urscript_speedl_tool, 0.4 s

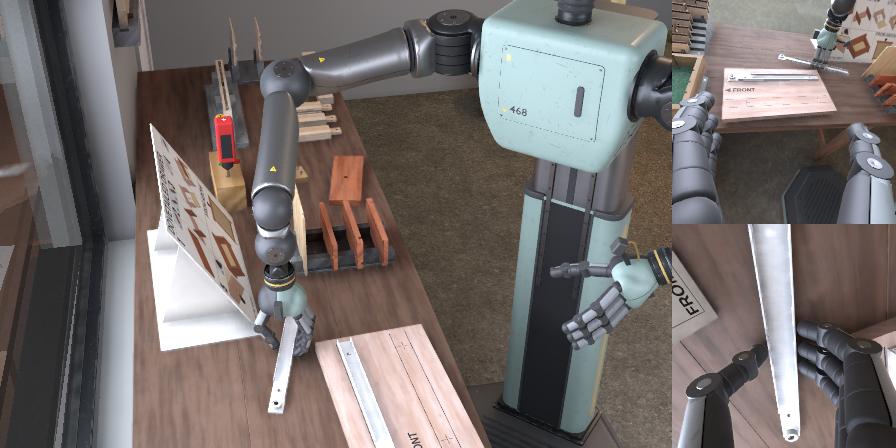R -119 1185 1389, 5 100 -1, 100 -5 -9, 29, tips 0 -25 144, 23 22 146, 0 22 146, -23 22 146. L 369 953 1210, -88 48 6, 0 -12 99, 126, tips 0 76 145, 23 -74 147, 0 -74 147, -23 -74 147. Base. Camera 1204, -1 55 84, 100 2 0

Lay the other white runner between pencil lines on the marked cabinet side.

speedl(in_tool([0.000, 0.000, 0.000, 0.00, 0.00, 0.00]), a=5) # right
rq_move(235) # right
set_thumb([0.000, 0.016, -0.004]) # right
set_index([0.000, -0.010, -0.002]) # right
set_middle([0.000, -0.007, -0.002]) # right
set_ring([0.000, -0.007, -0.002]) # right
speedl(in_tool([0.000, 0.000, 0.000, 0.00, 0.00, 0.00]), a=5) # left
rq_move(0) # left
set_thumb([0.000, 0.000, 0.000]) # left
set_index([0.000, 0.000, 0.000]) # left
set_middle([0.000, 0.000, 0.000]) # left
set_ring([0.000, 0.000, 0.000]) # left
set_base([0.000, 0.000, 0.000])
